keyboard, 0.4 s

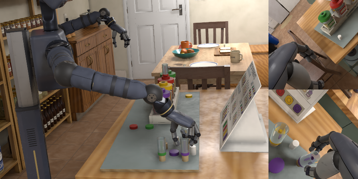R 138 582 1282, 0 100 0, 100 0 -2, 34, tips 15 22 124, 23 72 125, 6 71 125, -10 40 66, -21 39 60. L -114 384 2345, 1 100 0, -89 1 45, 56, tips 16 -11 124, 23 -82 126, 6 -82 125, -10 -40 66, -21 -39 59. Base. Camera 669, -2 28 96, 100 8 0

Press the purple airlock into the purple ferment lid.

R> x13 thumb 0 6 0 index 0 -6 0 middle 0 -5 0 L> x1
